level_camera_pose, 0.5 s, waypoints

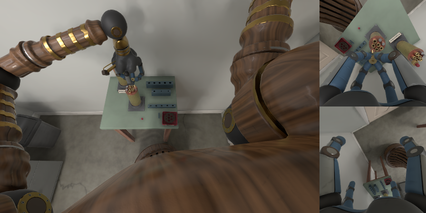R 667 403 283, 0 100 0, -93 0 -37, 195, tips 0 -110 179, 109 0 179, 0 109 179, -109 0 179. L -149 528 414, 0 100 0, -100 1 -5, 20, tips 0 20 178, 20 0 179, 0 -20 178, -20 0 179. Base. Camera 830, 0 91 43, 100 0 0
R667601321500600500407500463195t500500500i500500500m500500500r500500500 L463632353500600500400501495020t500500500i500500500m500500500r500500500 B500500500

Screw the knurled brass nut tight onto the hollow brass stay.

L463639353501600500400501495005t500493497i488500494m500510495r511500494
